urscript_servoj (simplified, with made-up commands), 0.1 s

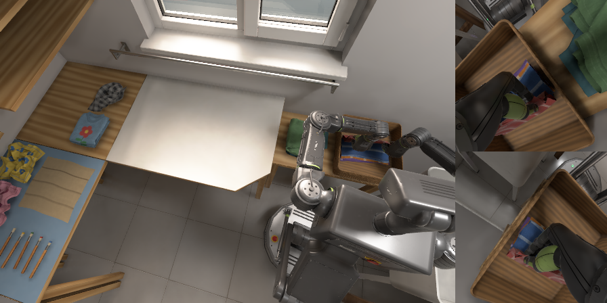R joints 78 33 -92 86 76 -75 -134, 561 -159 762, 69 12 -72, -71 -11 -70, 0, tips 14 37 125, 19 50 126, 4 51 126, -12 47 121, -27 49 109. L joints 84 11 -100 81 79 -77 -98, 525 24 765, 68 13 -72, 71 12 69, 0, tips 14 -39 125, 18 -53 126, 4 -52 126, -13 -47 122, -28 -49 110. Torso joints 325. Base. Camera -202 354 1887, 33 22 -92, 41 -91 -7
right: servoj([1.3659, 0.5801, -1.6085, 1.5042, 1.3181, -1.3156, -2.3414])
right: rq_move(255)
right: set_thumb([0.014, 0.037, 0.125])
right: set_index([0.019, 0.050, 0.126])
right: set_middle([0.004, 0.051, 0.126])
right: set_ring([-0.012, 0.047, 0.121])
right: set_little([-0.027, 0.049, 0.109])
left: servoj([1.4588, 0.1938, -1.7540, 1.4059, 1.3702, -1.3388, -1.7084])
left: rq_move(255)
left: set_thumb([0.014, -0.039, 0.125])
left: set_index([0.018, -0.053, 0.126])
left: set_middle([0.004, -0.052, 0.126])
left: set_ring([-0.013, -0.047, 0.122])
left: set_little([-0.028, -0.049, 0.110])
set_torso([0.325])
set_base([0.000, 0.000, 0.0000])

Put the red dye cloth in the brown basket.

right: servoj([1.3637, 0.5888, -1.6096, 1.5191, 1.3146, -1.3147, -2.3342])
right: set_thumb([0.019, 0.067, 0.112])
right: set_index([0.020, 0.033, 0.118])
right: set_middle([0.005, 0.041, 0.121])
right: set_ring([-0.012, 0.048, 0.122])
right: set_little([-0.028, 0.049, 0.109])
left: servoj([1.4564, 0.1976, -1.7521, 1.4172, 1.3706, -1.3382, -1.7016])
left: set_thumb([0.018, -0.069, 0.112])
left: set_index([0.020, -0.034, 0.118])
left: set_middle([0.005, -0.044, 0.122])
